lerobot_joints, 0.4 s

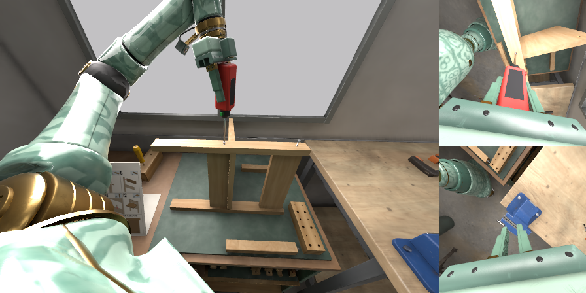R joints 121 37 -108 62 -115 128 -112, 553 -320 424, -9 0 -100, 100 -1 -9, 18. L joints 112 56 -70 92 -116 142 90, 433 278 509, -4 -34 -94, 99 11 -8, 42. Torso joints 369. Base. Head 38 39. Camera 121 52 647, 61 48 -63, 62 -79 0
{"right_j1.pos": 120.7, "right_j2.pos": 36.6, "right_j3.pos": -107.8, "right_j4.pos": 61.7, "right_j5.pos": -114.9, "right_j6.pos": 128.1, "right_j7.pos": -111.9, "right_grip.pos": 17, "left_j1.pos": 112.0, "left_j2.pos": 55.9, "left_j3.pos": -70.3, "left_j4.pos": 91.6, "left_j5.pos": -116.1, "left_j6.pos": 142.0, "left_j7.pos": 90.4, "left_grip.pos": 38, "t1.pos": 368.9, "forward.pos": 0.0, "left.pos": 0.0, "turn_left.pos": 0.0, "pan.pos": 38.2, "tilt.pos": 39.2}

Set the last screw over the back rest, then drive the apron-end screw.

{"right_j1.pos": 120.7, "right_j2.pos": 36.3, "right_j3.pos": -107.9, "right_j4.pos": 61.3, "right_j5.pos": -114.9, "right_j6.pos": 128.2, "right_j7.pos": -112.1, "right_grip.pos": 17, "left_j1.pos": 110.7, "left_j2.pos": 56.0, "left_j3.pos": -70.4, "left_j4.pos": 92.2, "left_j5.pos": -115.9, "left_j6.pos": 141.1, "left_j7.pos": 90.3, "left_grip.pos": 29, "t1.pos": 368.3, "forward.pos": 0.0, "left.pos": -0.1, "turn_left.pos": 0.0, "pan.pos": 38.2, "tilt.pos": 39.2}
